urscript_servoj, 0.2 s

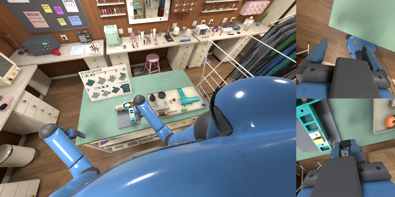R joints -15 2 108 -1 -110 31, 429 -124 102, 0 -1 -100, -27 -96 1, 29. L joints 23 8 105 0 -112 -23, 441 371 121, 0 0 -100, 1 -100 0, 94. Torso joints 827. Base. Camera 95 -30 860, 50 -23 -83, -42 -91 0
servoj([-0.2608, 0.0382, 1.8866, -0.0090, -1.9283, 0.5346]) # right
rq_move(177) # right
servoj([0.4078, 0.1328, 1.8335, 0.0034, -1.9622, -0.4001]) # left
rq_move(0) # left
set_torso([0.827])
set_base([0.000, 0.000, 0.0000])

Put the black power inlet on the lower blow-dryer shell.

servoj([-0.3935, 0.0829, 1.8360, -0.0021, -1.9167, 0.6086]) # right
rq_move(254) # right
servoj([0.4083, 0.1325, 1.8340, 0.0043, -1.9624, -0.4002]) # left
set_base([0.000, 0.000, 0.0001])
